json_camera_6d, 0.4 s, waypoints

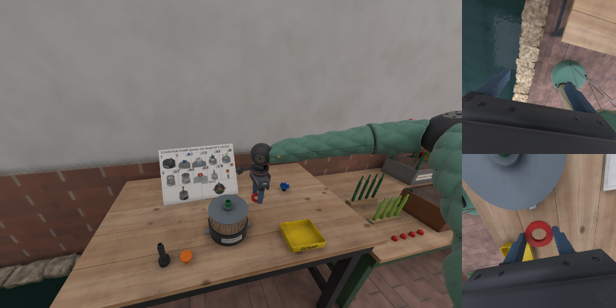R 118 188 725, -1 90 43, -21 -42 88, 53. L -633 220 225, 0 90 44, 98 -9 19, 110. Base. Camera 641, 0 -90 -44
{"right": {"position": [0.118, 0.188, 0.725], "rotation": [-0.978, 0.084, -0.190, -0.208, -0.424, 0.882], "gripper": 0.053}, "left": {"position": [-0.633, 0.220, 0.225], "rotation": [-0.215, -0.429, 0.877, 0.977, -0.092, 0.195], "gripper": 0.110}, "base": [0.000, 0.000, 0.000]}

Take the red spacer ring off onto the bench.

{"right": {"position": [0.247, 0.246, 0.801], "rotation": [-0.978, 0.086, -0.188, -0.207, -0.425, 0.881], "gripper": 0.043}, "left": {"position": [-0.633, 0.220, 0.225], "rotation": [-0.215, -0.430, 0.877, 0.977, -0.090, 0.195], "gripper": 0.110}, "base": [0.000, 0.000, 0.000]}
